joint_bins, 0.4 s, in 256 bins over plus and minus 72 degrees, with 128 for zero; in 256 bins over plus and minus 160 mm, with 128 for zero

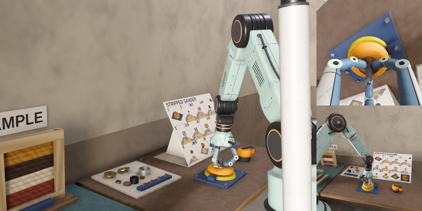R joints 43 31 112 9 32 -80, 321 -319 894, 0 0 -100, 87 49 0, 16, tips 0 -16 131, 14 8 131, -14 8 131. Torso joints 288. Base. Camera -204 850 1365, 57 -80 -18, -81 -59 3

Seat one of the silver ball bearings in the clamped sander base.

128 127 128 128 129 128 2 128 116 137 144 139 143 110 138 145 128 128 128 128
